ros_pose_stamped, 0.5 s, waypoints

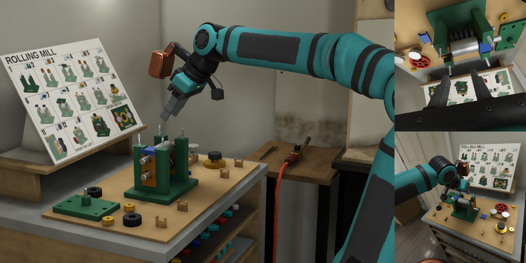R 513 -202 216, 56 -6 -83, 12 99 0, 41. Camera -54 1172 576, 33 -91 -27, -94 -34 0
pose: {position: {x: 0.5127, y: -0.2017, z: 0.2164}, orientation: {x: 0.058, y: 0.954, z: -0.016, w: 0.292}}
gripper: {position: 0.0405}

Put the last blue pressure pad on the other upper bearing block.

pose: {position: {x: 0.5046, y: -0.3084, z: 0.1383}, orientation: {x: 0.065, y: 0.928, z: -0.025, w: 0.366}}
